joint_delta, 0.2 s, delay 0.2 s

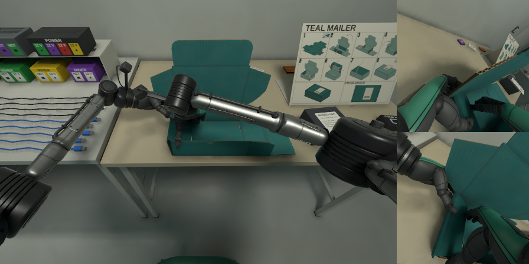R joints 72 15 -77 94 36 -92 86, 507 41 850, -12 8 -99, 96 -24 -14, 96, tips 19 -13 122, 21 109 123, 4 106 125, -13 107 122, -28 104 102. L joints 50 26 -34 63 98 -65 16, 589 71 860, -39 -84 -38, -91 30 28, 63, tips 12 -7 124, 21 -85 125, 4 -86 125, -13 -87 122, -27 -87 109. Torso joints 233. Base. Head 0 42. Camera 139 -1 1280, 65 0 -76, 0 -100 0

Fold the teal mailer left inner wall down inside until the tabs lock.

R490506518479534529467494t496505501i500495502m500500500r500500500l500500500 L512490500462507477461485t494496499i500502500m500503500r500502500l500502500 B500500500 E501500
